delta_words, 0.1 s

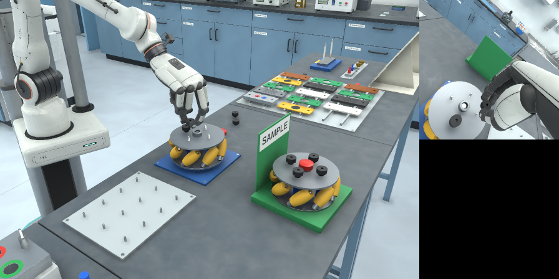R -65 455 947, 3 100 -3, 84 -4 -54, 17, tips 21 46 176, 34 84 178, 9 85 179, -14 61 80, -31 60 72. Camera 616, -1 48 87, 100 2 0

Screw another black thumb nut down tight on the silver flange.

R left 7 down 21 away 1 tipaway 1 ccw 2 tipleft 1 close 15t500515495i499493498m499492497r500500500l501499500
